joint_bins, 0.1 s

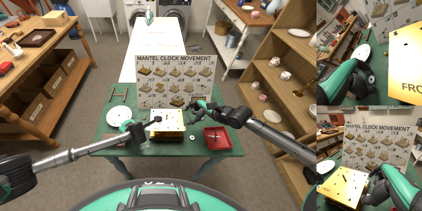R joints 5 56 -34 116 44 -34 54, 417 -136 984, 1 58 -81, 100 0 1, 39, tips 15 9 124, 15 84 125, 6 43 74, -10 41 66, -21 39 60. L joints 27 34 -71 105 0 -92 103, 378 122 880, 0 1 -100, -82 -58 0, 36, tips 15 -21 124, 24 -72 126, 6 -72 125, -10 -40 66, -21 -39 60. Torso joints 436. Base. Head 0 52. Camera 77 0 1489, 62 0 -78, 0 -100 0

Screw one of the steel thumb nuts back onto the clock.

128 128 128 128 128 128 128 104 128 128 128 128 128 128 128 128 128 128 128 128 128 128 128 128 128 128 128 128 128 128 96 128 128 128 128 128 128 128 128 128 128 128 128 128 128 128 128 128 128 128 128 128
